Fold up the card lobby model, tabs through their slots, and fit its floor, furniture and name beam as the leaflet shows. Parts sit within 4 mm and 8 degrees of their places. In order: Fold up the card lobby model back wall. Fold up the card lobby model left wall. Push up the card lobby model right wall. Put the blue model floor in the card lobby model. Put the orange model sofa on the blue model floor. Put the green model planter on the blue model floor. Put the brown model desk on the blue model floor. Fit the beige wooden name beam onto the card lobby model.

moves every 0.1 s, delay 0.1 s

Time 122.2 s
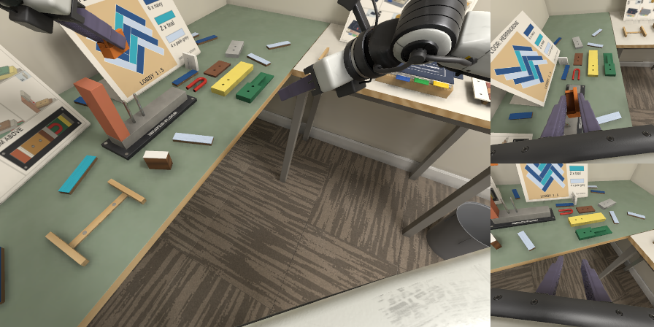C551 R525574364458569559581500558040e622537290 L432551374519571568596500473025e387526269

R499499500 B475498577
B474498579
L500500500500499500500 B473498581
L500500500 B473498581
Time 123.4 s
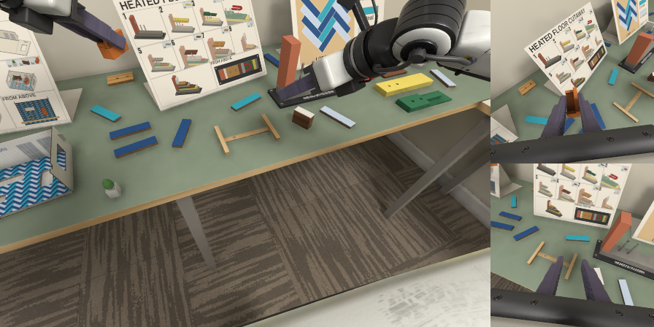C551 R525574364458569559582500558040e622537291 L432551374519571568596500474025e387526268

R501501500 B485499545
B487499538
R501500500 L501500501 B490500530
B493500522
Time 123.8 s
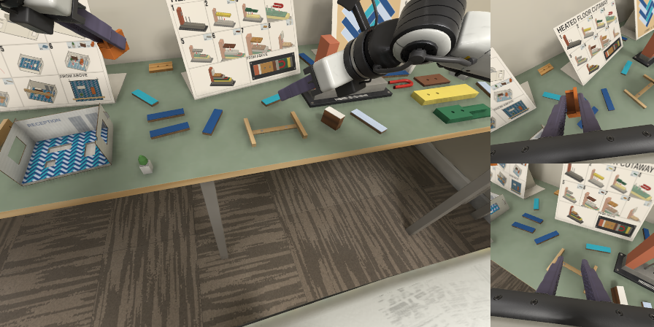C551 R525574364458569559582500558040e621537292 L432551374519571568596500474025e387526266

R501500500 B496500514
L501500501
R501500500
hold
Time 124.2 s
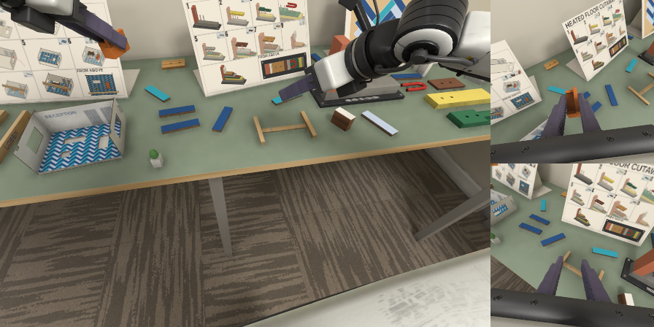C551 R525574364458569559582500558040e621537292 L433551374519571568596500474025e386526264

L500500500500501500500
hold
hold
hold
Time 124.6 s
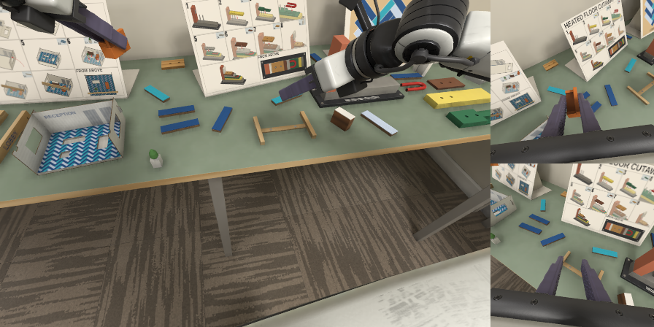C551 R525574364458569559581500558040e621537292 L433551374519571568596500473025e387526265

L490513497499496499500
L479528493498491497500
L472537491498488495500
L469541490498487494500
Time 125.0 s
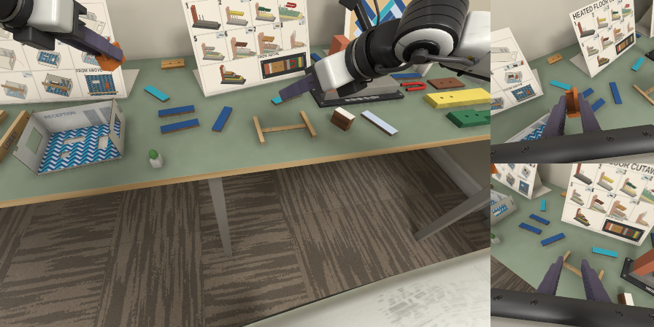C551 R525574364458569559581500558040e621537292 L427559372515571568598496482025e384529262

L468543489497486494500
L468544489497486495500
L468543489497486495500
L468544489497486495500
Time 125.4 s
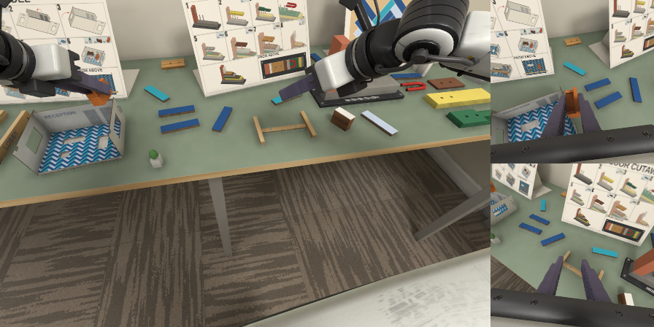C551 R525574364458569559581500558040e621537292 L413578367507573568599487503025e378537254

L470545490497486495500
L474544491498486495500e496512491
L483537494498489496500
L492527497498492498500
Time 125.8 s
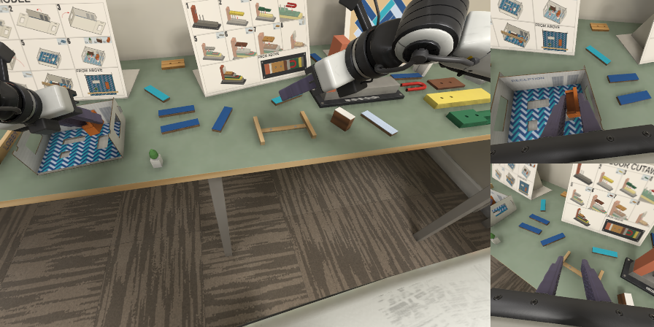C551 R525574364458569559581500558040e621537292 L400597363499575566595480524025e375543249

L499515499499496499500
L500505500
hold
hold
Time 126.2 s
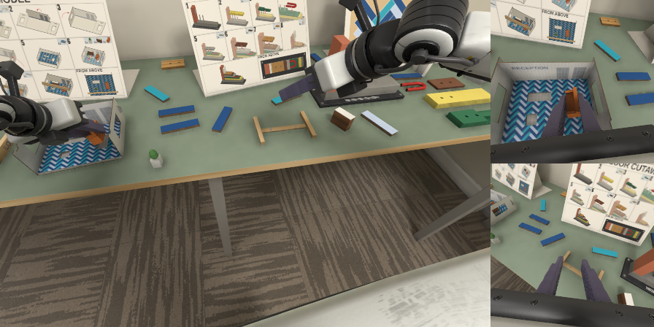C551 R525574364458569559581500558040e621537292 L399603363497576565593479529025e375546249

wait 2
L500504500
L500508500
L500509500
L500507500500499500500
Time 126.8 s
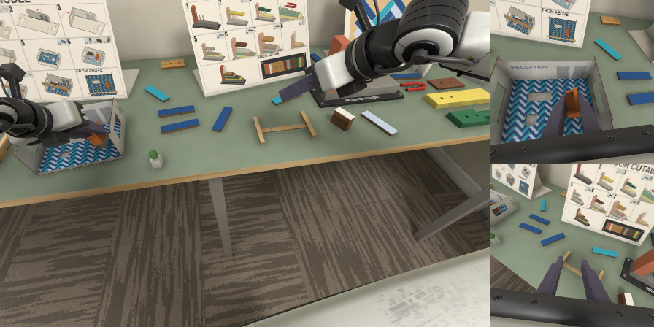C551 R525574364458569559581500558040e621537292 L399604363497576565593479529025e376547249

L499504501
L497502502501500502500
L497501502501500506500
L499501501502500509500
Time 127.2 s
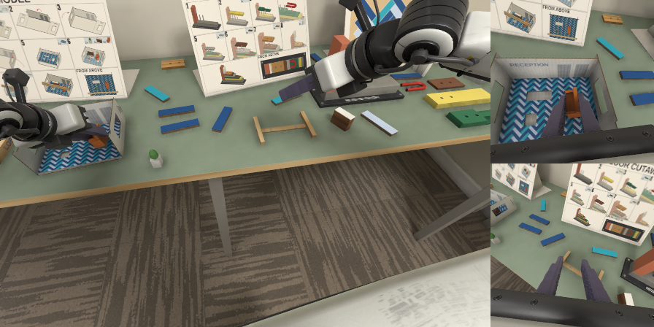C551 R525574364458569559581500558040e621537292 L399607363496576565593480530025e376548249

L501501501502500512500
L502502500502500513500
L502503500502500510500
L501503500501500506500
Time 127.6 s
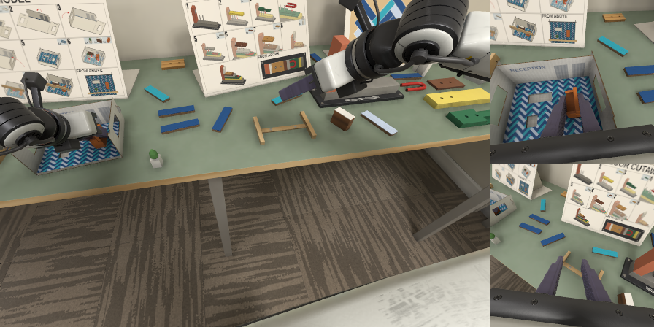C551 R525574364458569559581500558040e621537292 L399607363483572567596495529025e377549251

hold
L500501499
hold
hold
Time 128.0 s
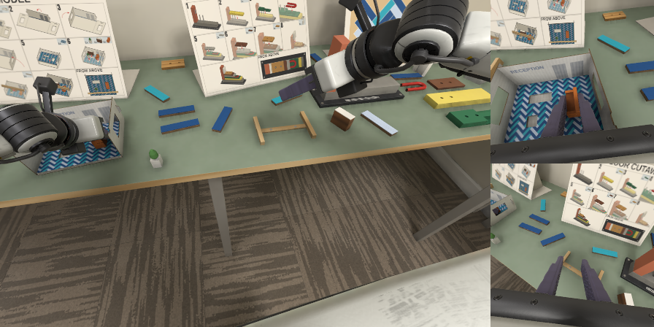C551 R525574364458569559581500558040e621537292 L399608363479571568596500529025e378549252

L500501500500500500517
hold
L500500500
hold
hold
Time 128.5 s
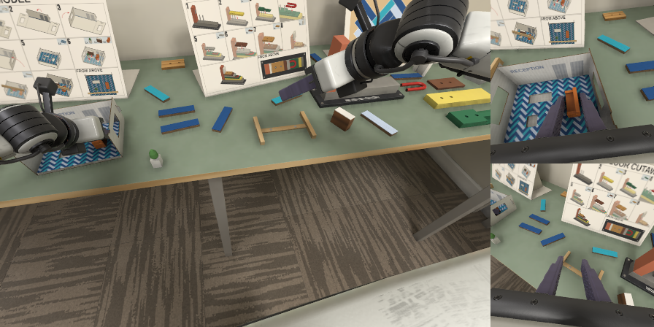C551 R525574364458569559581500558040e621537292 L399608363479571568596500529042e378550252

hold
L500497499
L501485495500501500500
L502473488499502500500
L505470474498503500500e487484481
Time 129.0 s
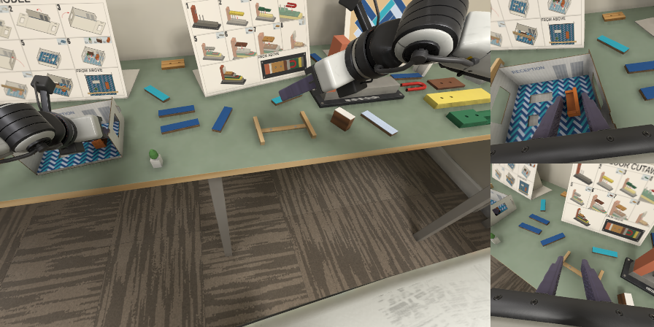C551 R525574364458569559581500558040e621537292 L399606362480571568596500529042e377548251

L509475460498503499500e485483474
L515482454498502499500
L522487454498502499500
L531494459498503500500
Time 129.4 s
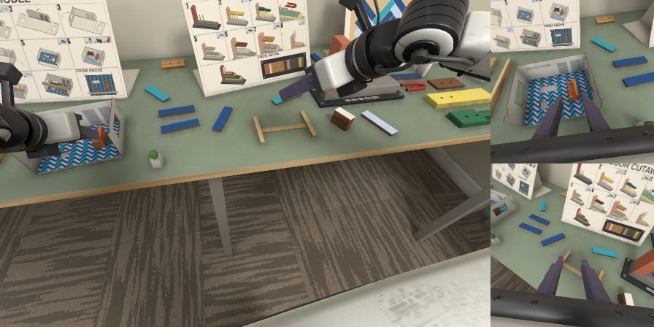C551 R525574364458569559581500558040e621537292 L403594347483572567597500525042e371542241

L540499465497503500500
L547502476497503499500
L552503487497503499500e513500532
L554505498497503500500
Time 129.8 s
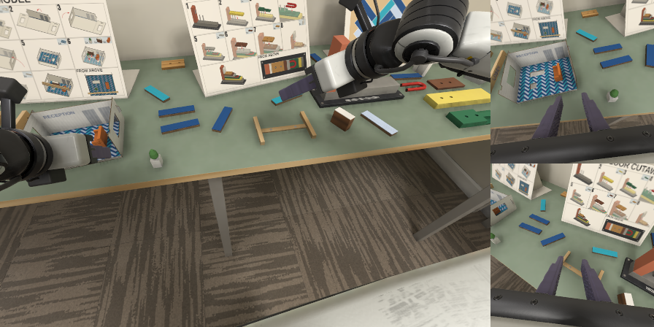C551 R525574364458569559581500558040e621537292 L420593332486574566598500520042e371542240

L552505505498503500500
L542505506
L528503505499501499500
L514502503
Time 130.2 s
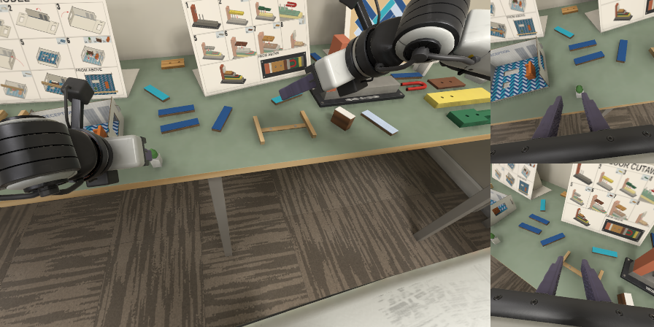C551 R525573364458569559582500558040e621537292 L441594333489576564599500517042e381544258

L504501501
hold
hold
L498507507500496500500
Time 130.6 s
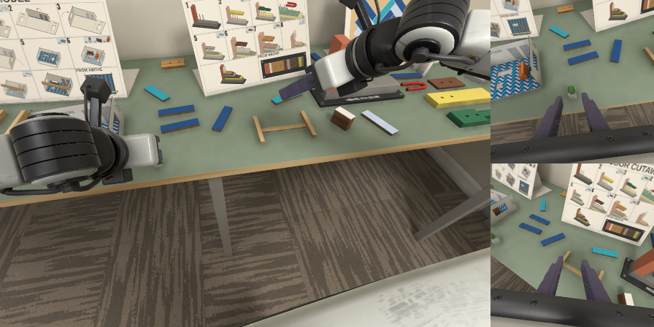C551 R525573364458569559581500558040e621537292 L445595333490577563599500516042e383544261

L497515513500493500500
L497517514500495500500
L497515513
L498514512
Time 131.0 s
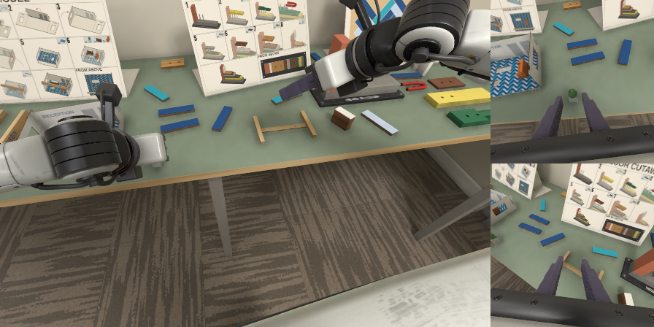C551 R525573364458569559582500558040e621537292 L444600338485577562597500523042e386547263

L498514512e503503502
L497513511
L497511509
L499507505
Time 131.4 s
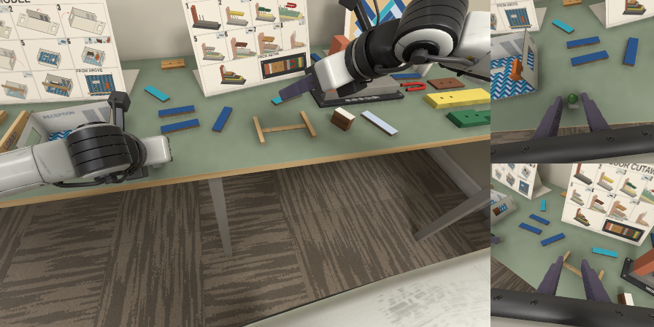C551 R525574364458569559581500558040e621537292 L442607344485577562597500523042e387549264

hold
hold
L500500500500500500460
L500500500500500500460
L500500500500500500460
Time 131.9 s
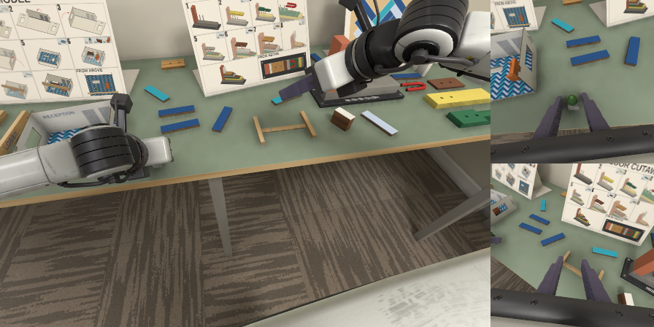C551 R525574364458569559581500558040e621537292 L442608344485577562597500523040e388550265

L500500500500500500470
hold
hold
L500497500
L498486499498499501500
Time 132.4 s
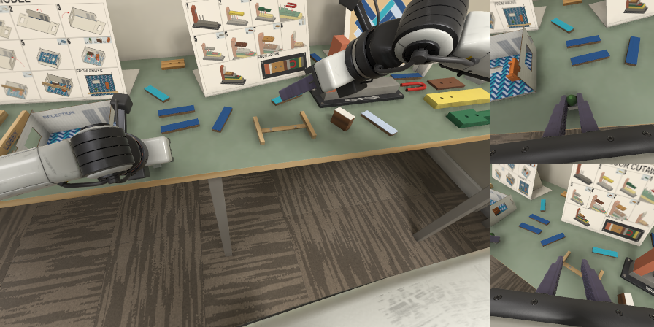C551 R525574364458569559581500558040e621537292 L442608344485577562597500523021e388550265

L494474496497499502500
L484469488496499503500
L472471480495499503500
L463476478495499502500
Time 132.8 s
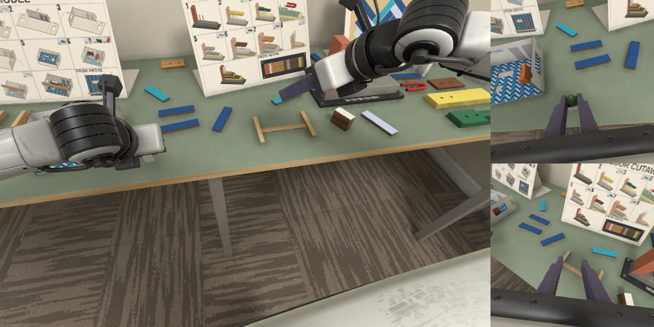C551 R525574364458569559581500558040e621537292 L439599342482578559597503524021e386545264

L459482479495498502500e477483471
L455489483494498503500
L452494489494499504500
L450498498495499503500
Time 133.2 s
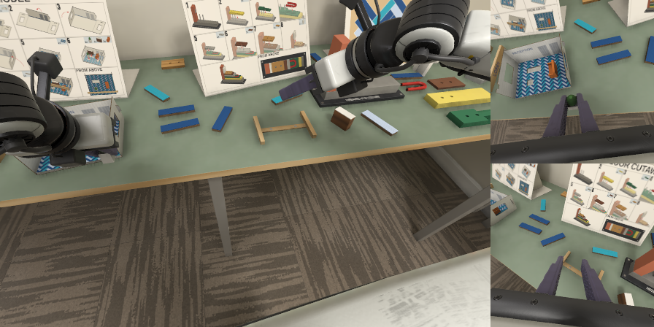C551 R525573364458569559581500558040e621537292 L421590333479582553596509525021e376538252

L451500505495498503500
L453501513495498503500
L456502520495499504500
L460506527496499504500
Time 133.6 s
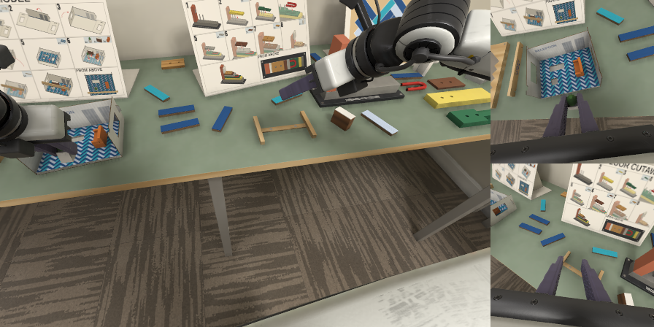C551 R525573364458569559581500558040e621537292 L400590335474585545595515526021e372537244

L464510531496499503500
L469515532496499503500e512501522
L474520529496499503500e514503523
L484521518497499503500e512506519
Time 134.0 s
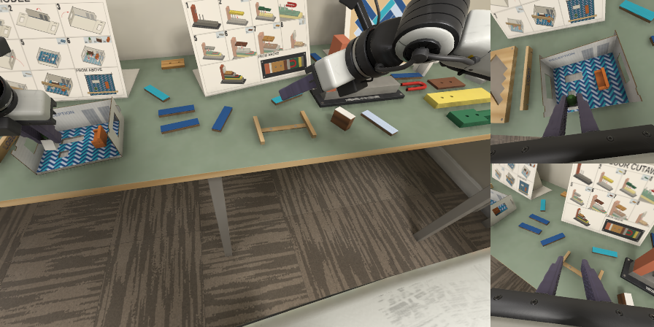C551 R525573364458569559582500558040e621537292 L384594347470587538594521526021e376537251

L494520507498499503500e507506510
L499513502
hold
hold
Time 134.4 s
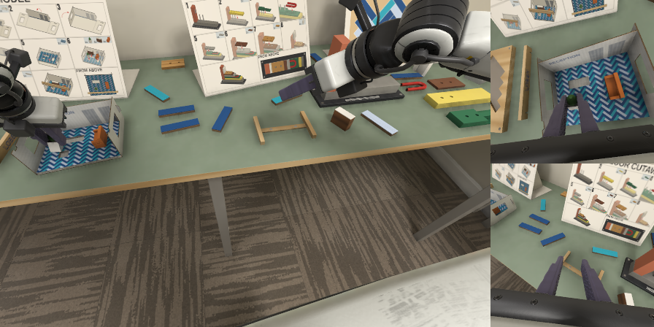C551 R525574364458569559581500558040e621537292 L379602352466588535593525527021e380539257

hold
L501505500
L501509500500501500500
L500510500
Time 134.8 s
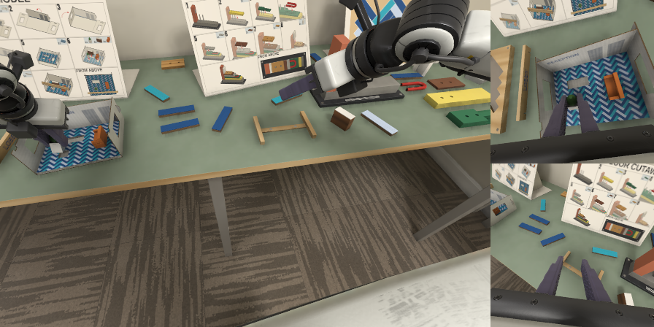C551 R525573364458569559581500558040e621537292 L379604352467588535593525527021e380540257

L500507500
L501504502501500499500
L502502503503500498500
L501501502507500496500
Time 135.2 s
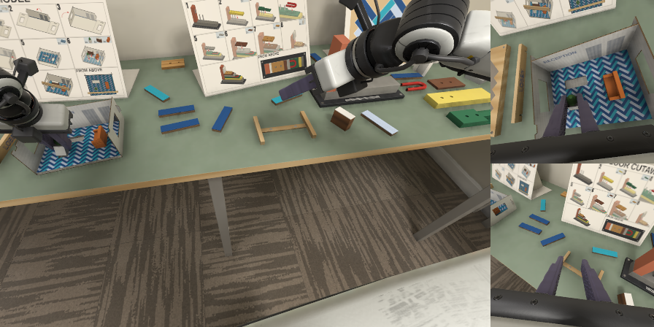C551 R525573364458569559581500558040e621537292 L380606353468587536594524526021e380541257

L500501501511500494500
L499500499512500493500
L499501498511500494500
L500501498510500495500
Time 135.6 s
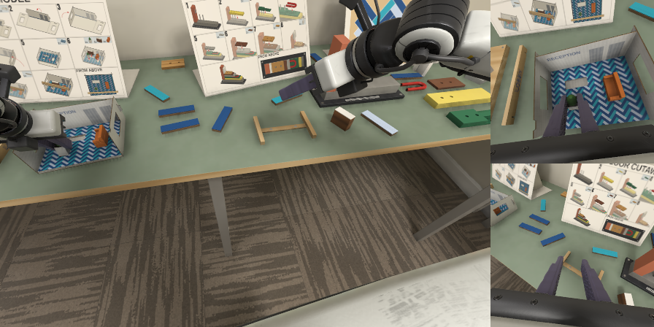C551 R525573364458569559581500558040e621537292 L380606353475583549595512529021e375543249

L500501499509500495500
L499502499508500496500
L499503499506500497500
L499502499503500498500
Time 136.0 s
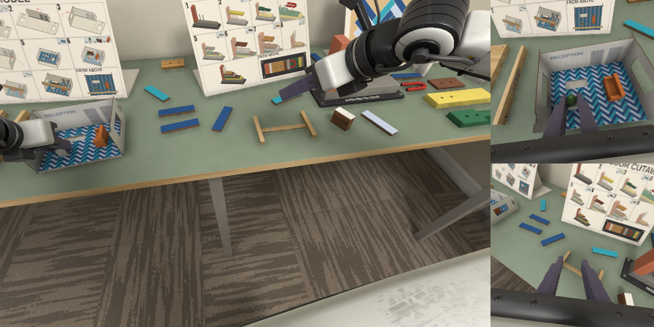C551 R525573364458569559581500558040e621537292 L379607352480578560595502530021e372546241

L500500500
hold
hold
R500500500500500500503 L500500500500500500511
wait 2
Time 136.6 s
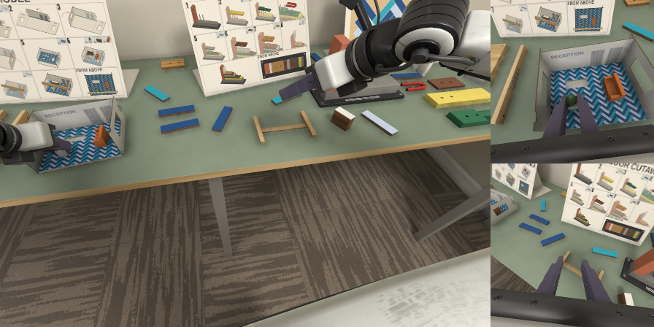C551 R525573364458569559581500558040e621537292 L379607352481577561595500530021e371546239

hold
hold
hold
R507503501 L500494500
R520509504 L500483500
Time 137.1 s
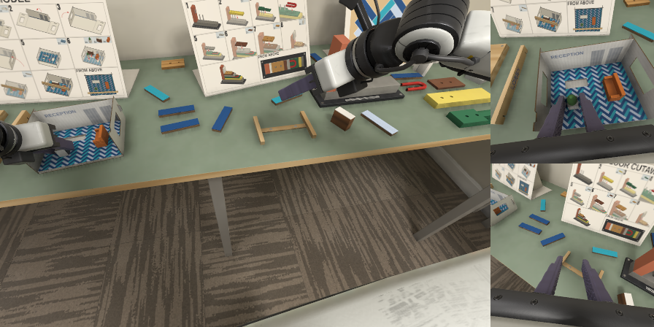C551 R525573364458569559581500558043e621537292 L379607352481577561595500530032e371546239

R532514507 L500471500
R540518508 L500463500
R544520508499500500500 L500460500
R545520509 L500460500
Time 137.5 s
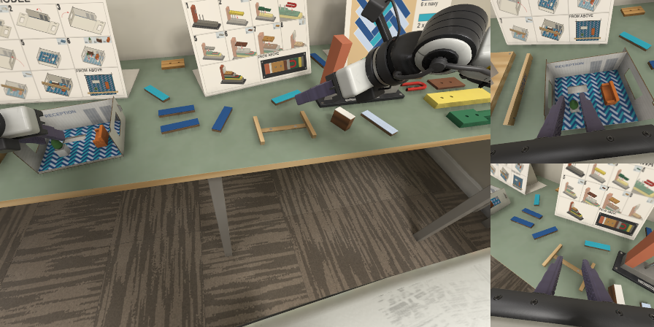C551 R538579367458569559581500558043e627537283 L379596352481577561595500530032e370543239

R545520509 L500467500e500487502
R545520509500500499500 L500476500e500490501
R544520509 L500486500e500493501
R544520509
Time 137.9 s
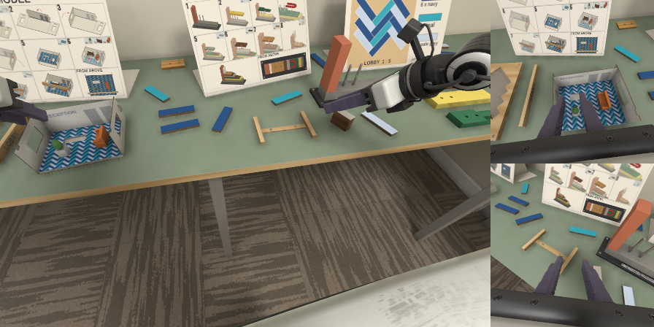C551 R558588371458570558581500558043e632537272 L379582352481577561595500530032e370538239

R539517508
R528512506499500499500
R517507503
hold
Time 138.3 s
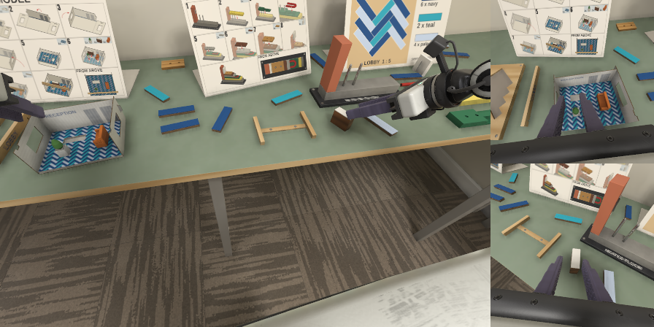C551 R574596374459570558581500558043e633536268 L379580352481577561595500530032e370537239

R501501500
hold
hold
R495508506500499500500
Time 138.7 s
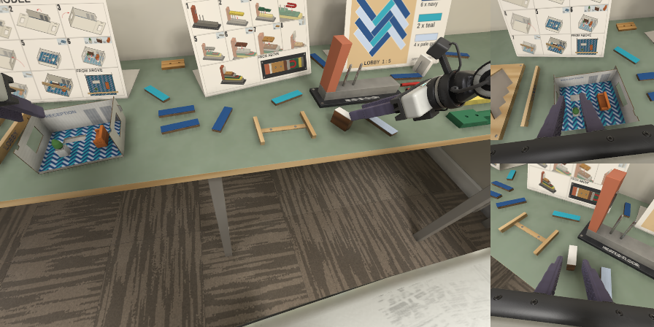C551 R576596374459571557581500558043e634536268 L379580352481577561595500530032e370537239

R491516512
R490518514500499500500
R491516513
R492514511
